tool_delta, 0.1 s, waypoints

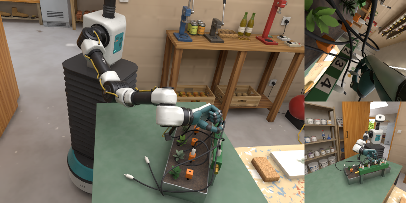R 312 523 675, 90 16 -41, 42 -1 91, 0, tips 18 36 106, 19 56 108, 7 45 62, -11 43 56, -22 42 51. Base. Camera 701, 5 54 84, 100 -9 0

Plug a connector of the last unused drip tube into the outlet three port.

R509501502500505502500t502521487i504479485m500499501r500500500l500500500 B500500500
